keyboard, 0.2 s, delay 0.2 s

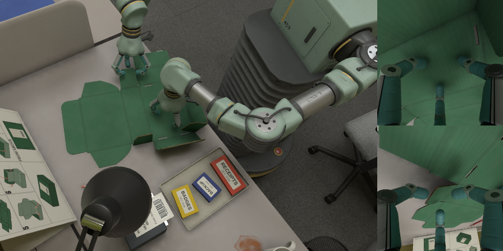R -101 872 628, -5 94 -32, 28 -30 -91, 44, tips 0 -30 133, 26 15 133, -26 15 133. L 50 894 476, -1 100 -1, 40 -1 -92, 64, tips 0 44 146, 31 -17 144, -35 -20 145. Base. Camera 1660, 12 89 44, 99 -13 0

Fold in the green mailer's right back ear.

R> d4 f1 s11 L> z8 thumb 0 1 0 middle -1 -1 -1
